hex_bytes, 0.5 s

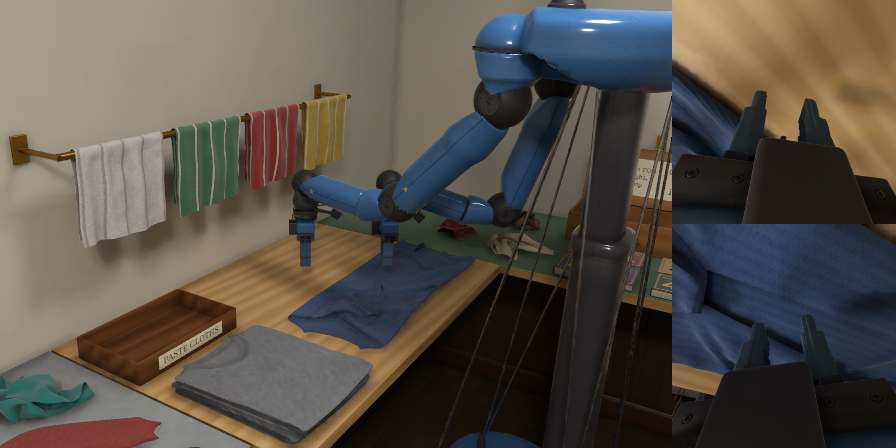R 158 692 1678, 0 100 0, -5 0 100, 34. L -73 692 1664, 0 100 0, -5 0 100, 34. Base. Camera 769, 1 33 94, 100 -2 0

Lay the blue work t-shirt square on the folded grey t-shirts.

800800800800800800A3B800809802800800800A277BF7A16D5
